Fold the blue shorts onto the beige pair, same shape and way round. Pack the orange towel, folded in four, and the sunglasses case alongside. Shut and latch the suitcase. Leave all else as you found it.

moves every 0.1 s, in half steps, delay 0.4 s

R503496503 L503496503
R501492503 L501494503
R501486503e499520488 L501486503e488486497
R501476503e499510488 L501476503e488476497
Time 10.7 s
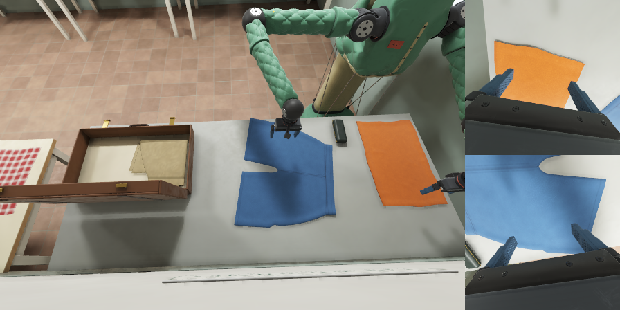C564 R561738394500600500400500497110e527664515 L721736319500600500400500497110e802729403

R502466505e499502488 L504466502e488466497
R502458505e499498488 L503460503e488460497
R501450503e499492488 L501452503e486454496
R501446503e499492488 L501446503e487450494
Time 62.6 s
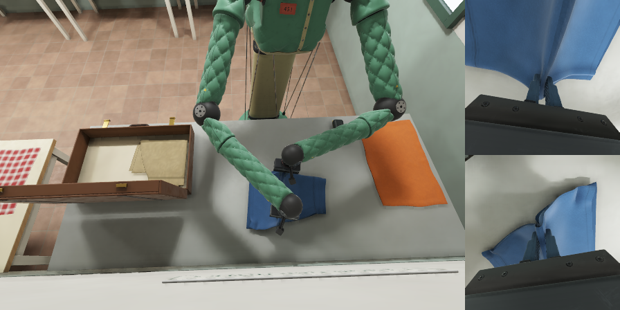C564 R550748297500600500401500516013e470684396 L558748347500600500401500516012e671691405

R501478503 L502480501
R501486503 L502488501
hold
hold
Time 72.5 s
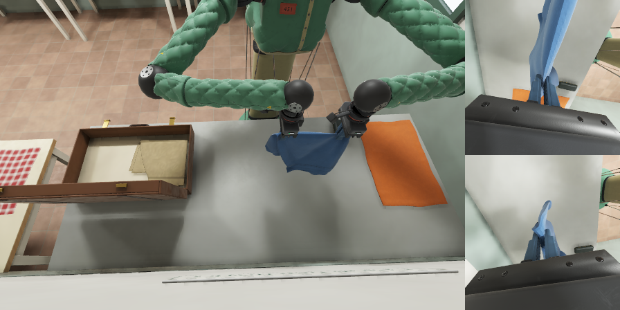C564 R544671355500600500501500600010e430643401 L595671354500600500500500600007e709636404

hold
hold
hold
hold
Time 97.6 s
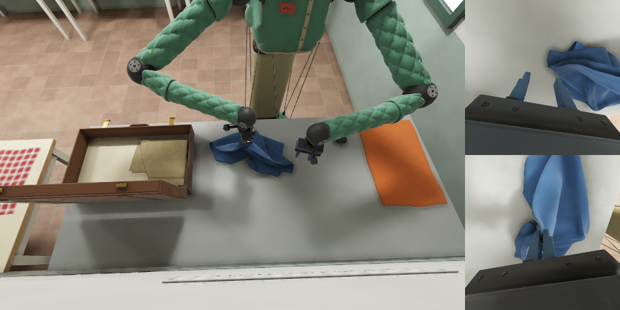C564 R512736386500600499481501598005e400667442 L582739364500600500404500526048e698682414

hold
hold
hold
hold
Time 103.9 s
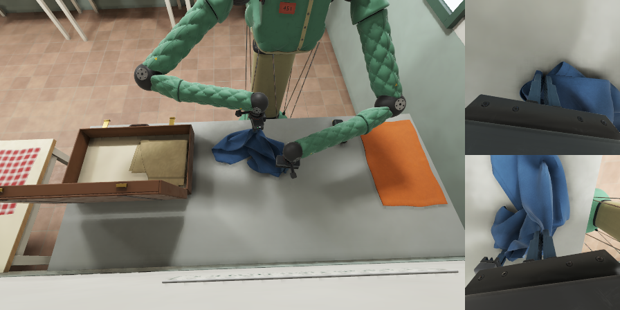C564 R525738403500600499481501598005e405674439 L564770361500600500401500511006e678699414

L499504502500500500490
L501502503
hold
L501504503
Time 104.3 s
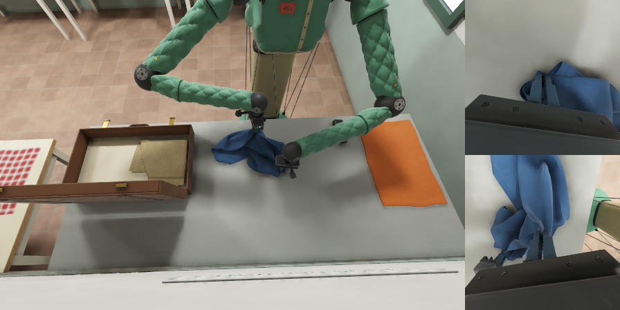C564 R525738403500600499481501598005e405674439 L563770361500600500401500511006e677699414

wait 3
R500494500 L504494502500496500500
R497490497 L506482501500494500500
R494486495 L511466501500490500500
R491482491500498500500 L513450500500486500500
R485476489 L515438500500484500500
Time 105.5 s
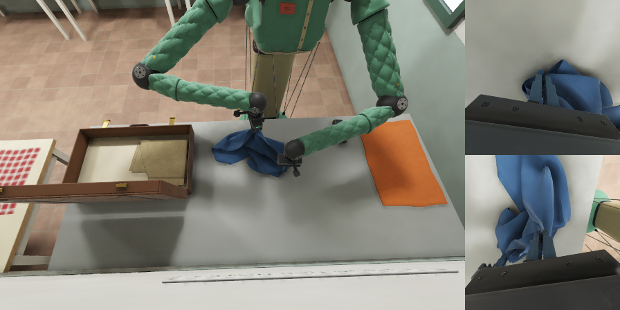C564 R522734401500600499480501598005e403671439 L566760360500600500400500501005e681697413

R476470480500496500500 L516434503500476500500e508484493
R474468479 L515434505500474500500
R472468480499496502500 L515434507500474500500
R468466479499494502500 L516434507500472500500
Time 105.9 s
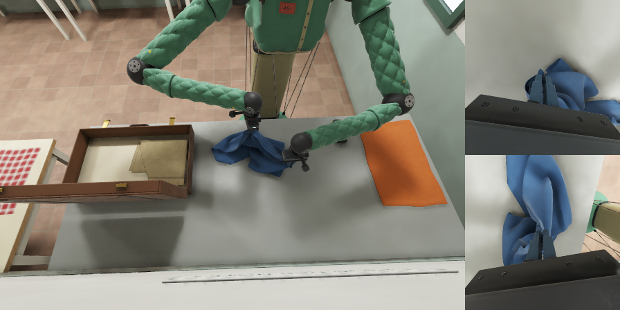C564 R518729397501600500480500598005e400665441 L569746361500600500401500486005e685693413

R469466477500494500500 L516434509500472500500
R467466476500496500500 L515434511500472500500
R463464474500496500500 L515434511500472500500e510466483
R464466477500496500500 L514440513500476500500e516448474
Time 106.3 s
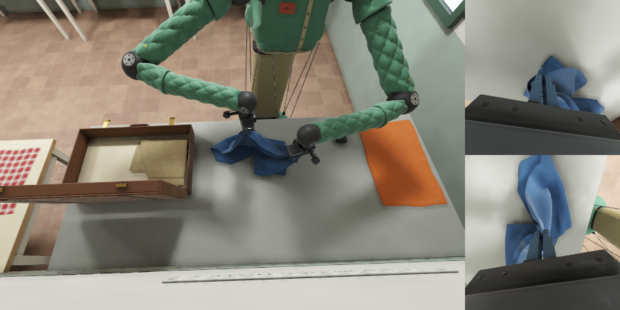C564 R511722391500600500476500597005e396660443 L572732361500600500406500466005e687691413

R468468479499496502500 L513446510502478501500e511460481
R476474485 L509458509502482501500e504474486
R485482489500498500500 L508470506500488500500e501476487
R493490497 L506484505e500484491
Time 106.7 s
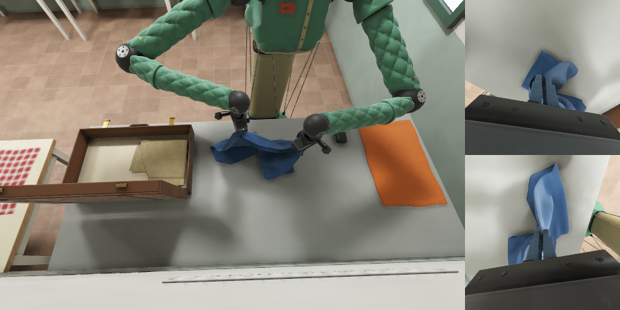C564 R502715386501600500473500596005e392654447 L575718363500600499415499448005e691684410

L503494503
hold
hold
hold
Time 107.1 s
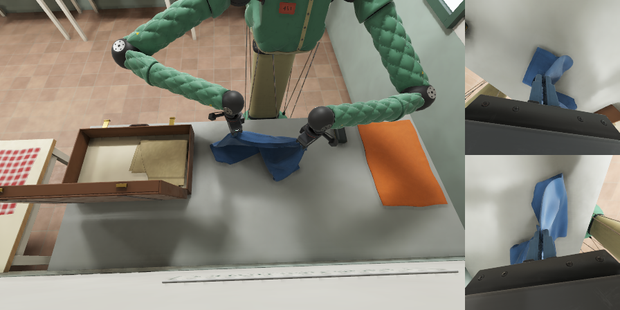C564 R498712383501600500471500596005e391651448 L576712365500600500420500440005e693679408

hold
hold
hold
hold
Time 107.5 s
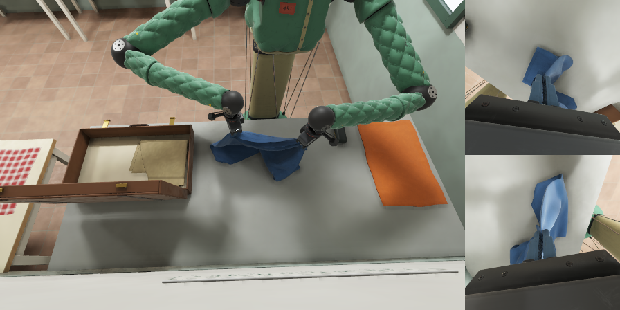C564 R498712383501600500471500596005e390651449 L576712364500600500420500440005e693679408

hold
hold
hold
R498486495500498500500 L501486507500498500500e495488491
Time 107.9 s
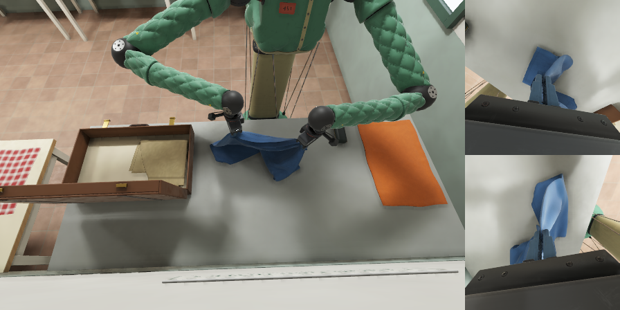C564 R498712383501600500471500596005e390651449 L576712365500600500420500440005e693679408

R491474485500494500500 L501474512500494500500e500470485
R485460475500492500500 L499458517500492500500e503458479
R482448468499490502500 L496446523500492500500e499460478
R478438461499488502500 L492438527500490500500e497446472
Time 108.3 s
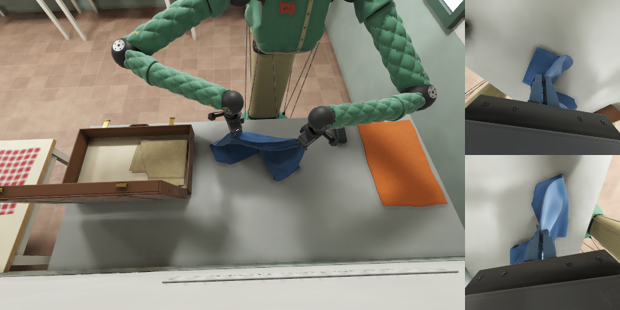C564 R498711382501600500471500596005e390651448 L576712365500600500420500440005e693678408

R477434459500486500500 L488434527502488501500e494436469
R476432456500484500500 L485432528502488501500e491428467
R479436455499486502500 L481434531500488500500e485438469
R480438456499486502500 L477434531500488500500e480446471
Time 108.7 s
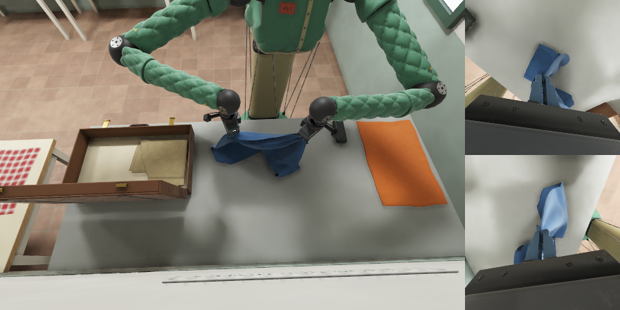C564 R494701375500600500464500593005e390647447 L575701369500600499424500435005e695667403

R480438456499486502500 L477438531502488501500e480436471
R484440458499486502500 L475442530502488501500e475444473
R486442458500484500500 L473442531500488500500e468460474
R488444459500482500500 L472444533500490500500e472442474
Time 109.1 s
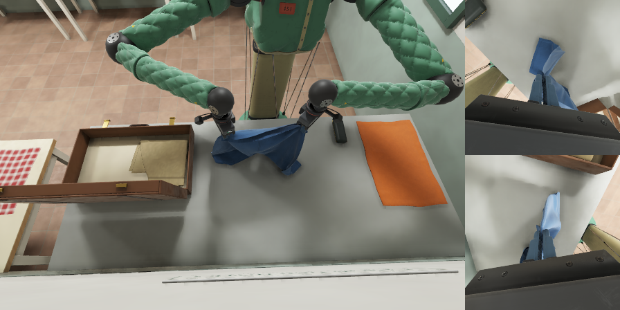C564 R488687365500600500454500589005e391642444 L570687375500600500431500428005e693653397

R490446458499482502500 L470444532500492500500e474436475
R490444458499480502500 L465444533500494500500e461458475
R490444458499478502500 L458446534502494501500e454468475
R491444456500476500500 L451444535e444440472
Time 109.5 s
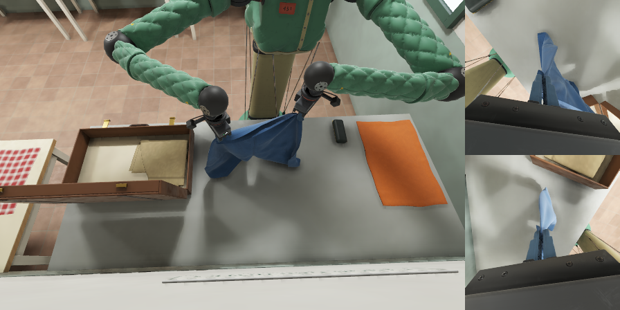C564 R484675355500600500443500582005e392638440 L564675382500600500437500422005e688639391

R493446457500476500500 L447444535500496500500e442430473
R494448460499476502500 L441448537500496500500e433450474
R496448461497476501500e526488461 L437450537500496500500
R495458463499476502500 L437458533500496500500e429468478
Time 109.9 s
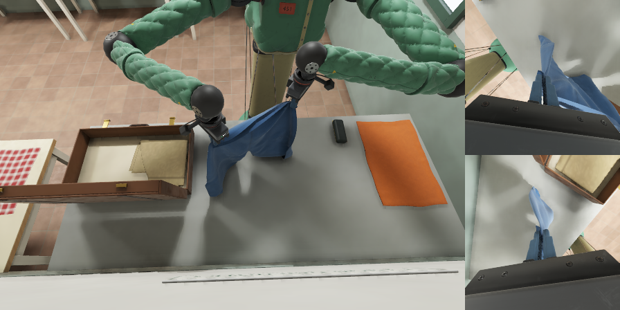C564 R482664345500600500430500572005e396634434 L554664388500600500440500420005e678627386

R498456462499476502500 L433458531499496502500e430436484
R503474469499476502500 L435476532501496503500e429450487
R503478473497476501500e521486472 L434480529
R509482476497474501500e517472477 L433484527500498500500
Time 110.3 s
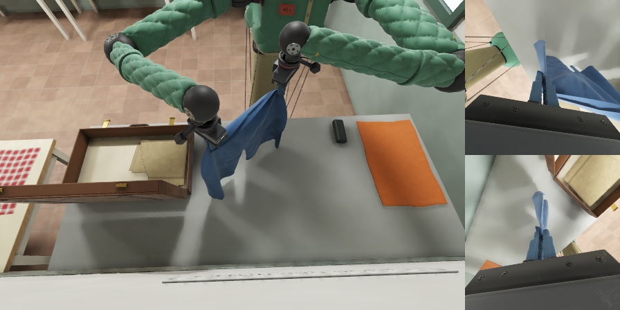C564 R480654335500600500418500558005e400630428 L540653395501600500443500418005e663615381

R515486476500474500500e521480474 L431486526
R523488479500474500500e528492467 L429488525
R528488482499474502500 L427490524
R531490485497476501500 L431494521
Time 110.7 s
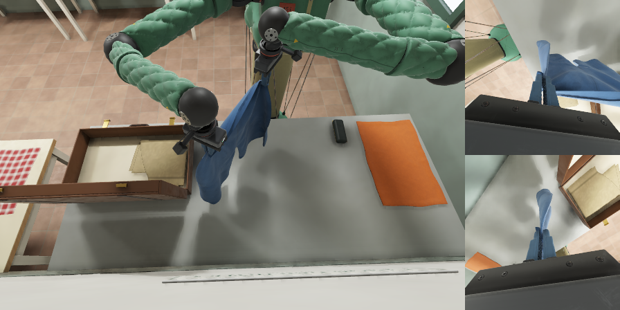C564 R481650329499600500409499541005e403626423 L525649401501600500445500416005e647606378

R530492487498480499500 L439494518
R526494492498484499500 L453496516
R517494497497490501500 L470496513
R511496501497494501500 L485498509
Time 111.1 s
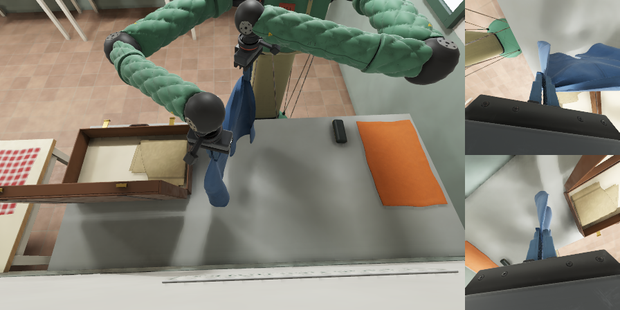C564 R486648324499600500403499523005e407624418 L509648405501600500446500416006e630604377

hold
hold
L505496504502502501500
hold
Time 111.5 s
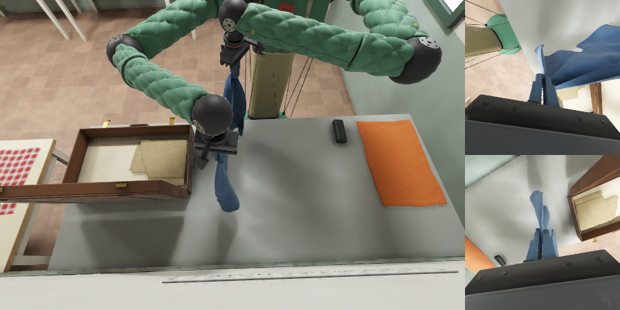C564 R489648323499600500401499514005e410624416 L501648407501600499446500416006e622603377

L502498505
hold
hold
hold
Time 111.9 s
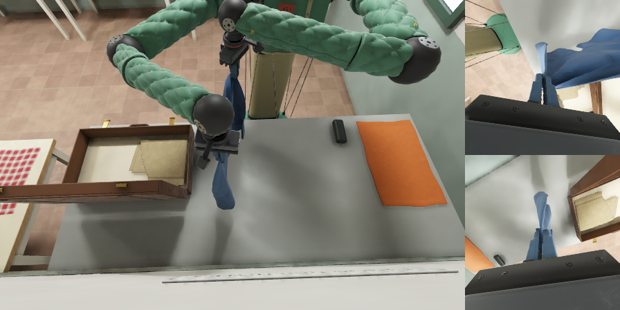C564 R489648323499600500401499514005e410624416 L501647407500600500446500416006e622604377

hold
hold
hold
hold
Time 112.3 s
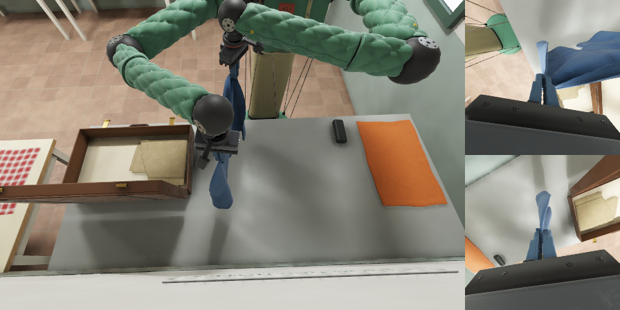C564 R489648323499600500401499514005e410624416 L501648407501600500446500416006e622604377

hold
hold
hold
hold
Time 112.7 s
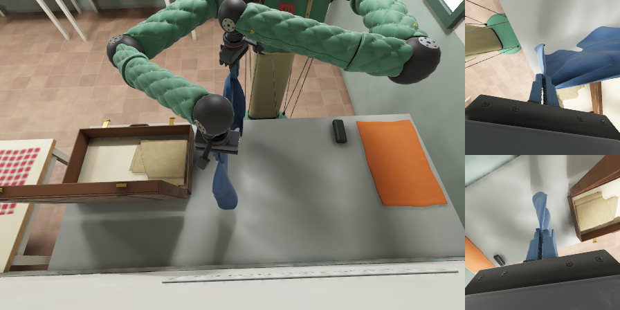C564 R489648323499600500401499514005e410624416 L501648407501600500446500416006e622604377

hold
hold
hold
hold
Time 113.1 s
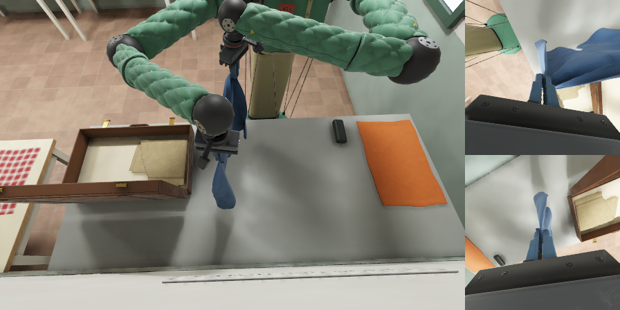C564 R489648323499600500401499514005e410624416 L501648407501600500446500416006e622604377

hold
hold
hold
hold
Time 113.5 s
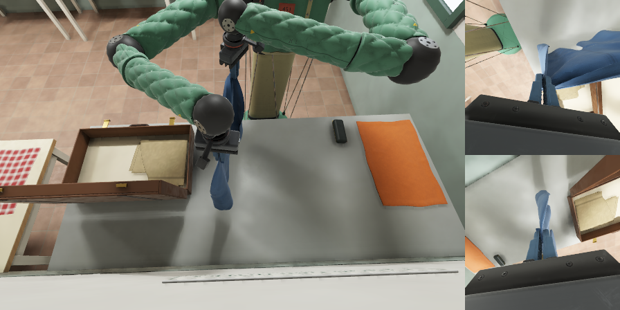C564 R489648323499600500401499514005e410624416 L501648407501600500446500416006e622604377

hold
hold
hold
hold
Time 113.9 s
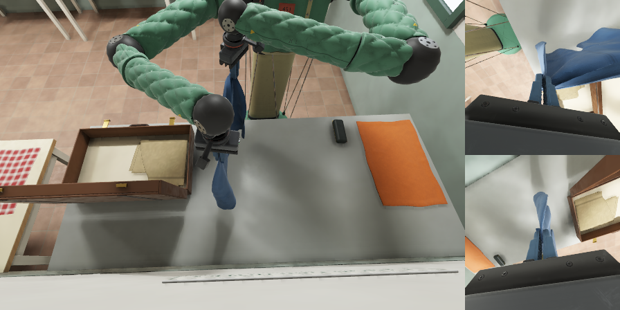C564 R489648323499600500401499514005e410624416 L501648407501600500446500416006e622604377

hold
hold
hold
hold
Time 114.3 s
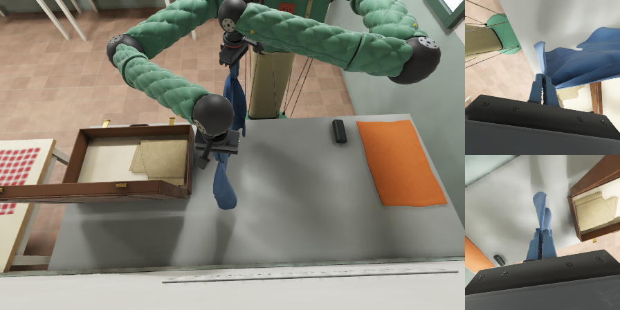C564 R489648323499600500401499514005e410624416 L501648407501600500446500416006e622604377

hold
hold
hold
hold
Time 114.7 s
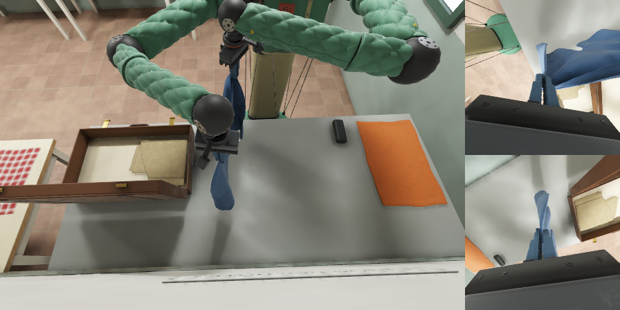C564 R489648323499600500401499514005e410624416 L501648407501600500446500416006e622604377

hold
hold
hold
hold
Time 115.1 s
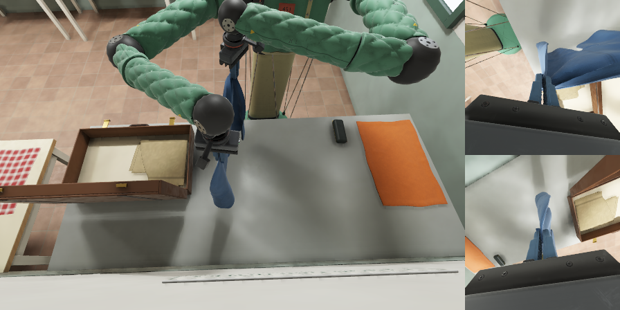C564 R489648323499600500401499514005e410624416 L501648407501600500446500416006e622604377

hold
hold
hold
hold
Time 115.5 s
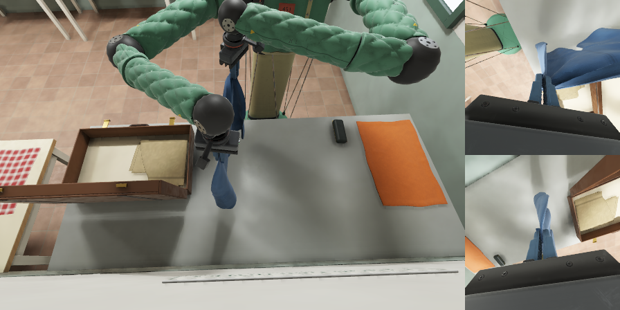C564 R489648323499600500401499514005e410624416 L501648407501600500446500416006e622604377

hold
hold
hold
hold
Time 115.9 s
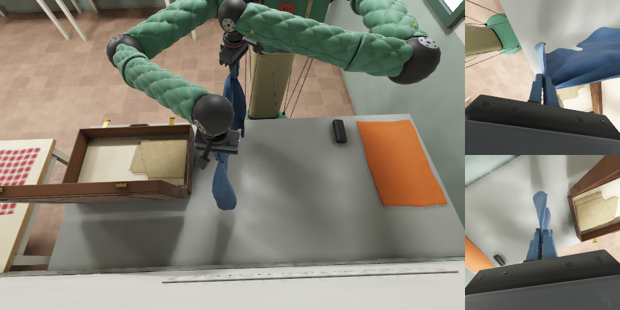C564 R489648323499600500401499514005e410624416 L501648407501600500446500416006e622604377

hold
hold
hold
hold
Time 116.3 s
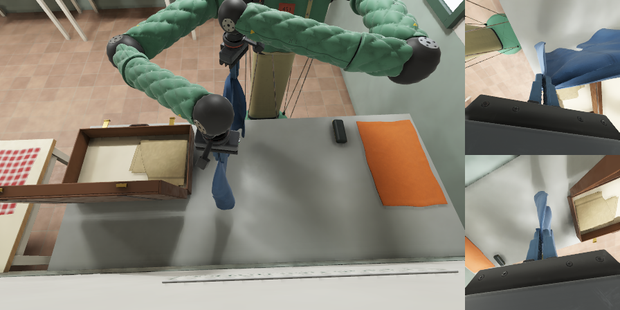C564 R489648323499600500401499514005e410624416 L501648407501600500446500416006e622604377

hold
hold
hold
hold
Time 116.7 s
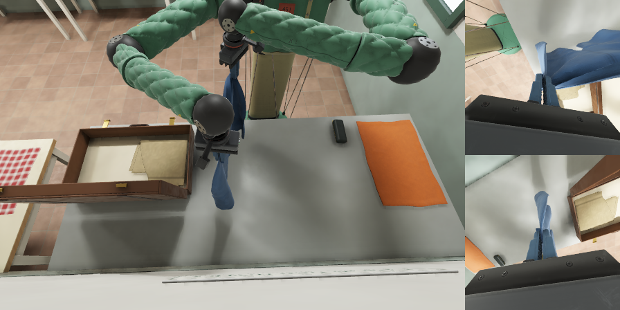C564 R489648323499600500401499514005e410624416 L501648407501600500446500416006e622604377

hold
hold
hold
R515494500 L514496504502500501500
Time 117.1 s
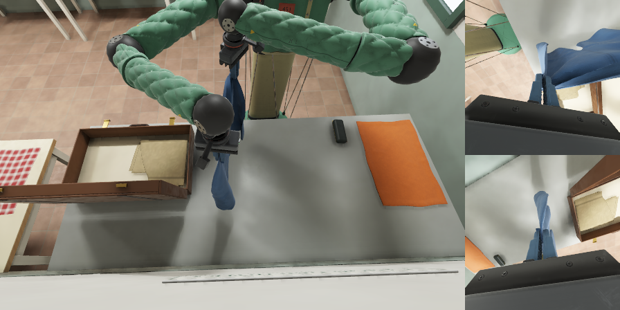C564 R489648323499600500401499514005e410624416 L501648407501600500446500416006e622604377

R530492501500500500500 L527494503502498501500
R550490501500498500500e528496473 L545492503502494501500
R567488502e532474468 L558492502500492500500
R578488503497498501500e539474463 L568492505500492500500
